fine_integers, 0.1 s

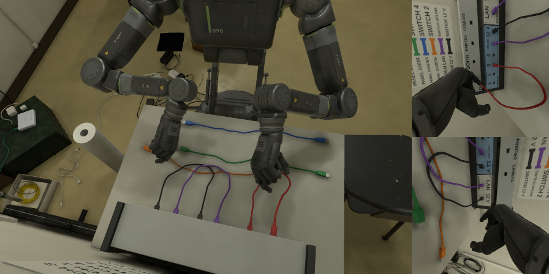R 478 -190 895, 25 -67 -70, 94 35 0, 37, tips 15 11 124, 15 82 125, 6 44 74, -10 40 66, -22 40 59. L 540 186 961, 45 58 -68, -80 59 -2, 36, tips 15 -12 124, 15 -82 126, 6 -44 74, -10 -41 65, -21 -40 59. Camera 756 89 1653, -41 -15 -90, -17 98 -9
47760,-19006,89545,13805,19926,-5805,3669,1470,1128,12424,1498,8241,12536,576,4352,7390,-1024,4027,6570,-2153,3951,5913,54045,18557,96068,-10716,20965,4410,3633,1490,-1160,12420,1509,-8234,12558,631,-4351,7398,-972,-4110,6514,-2121,-3954,5860

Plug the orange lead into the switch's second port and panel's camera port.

46576,-20826,88930,15467,18961,-6511,3690,1481,1106,12424,1500,8259,12537,574,4353,7400,-1030,4030,6571,-2089,3945,5834,52099,18308,95442,-13086,20057,5566,3602,1454,-1185,12399,1535,-8194,12581,607,-4315,7437,-973,-4014,6571,-2093,-3960,5871
